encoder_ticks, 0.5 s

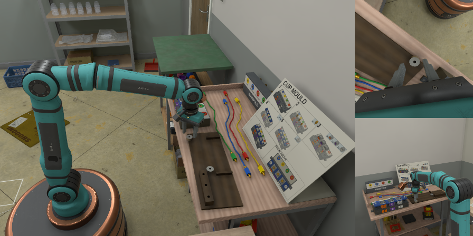R joints -14 4 101 0 75 -50, 670 151 911, 0 0 -100, -90 44 0, 46. Camera 706 -725 1671, -8 79 -61, 99 10 0
1890,2088,3196,2049,2903,1482,46

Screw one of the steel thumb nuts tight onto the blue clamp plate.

1888,2093,3221,2049,2875,1484,46
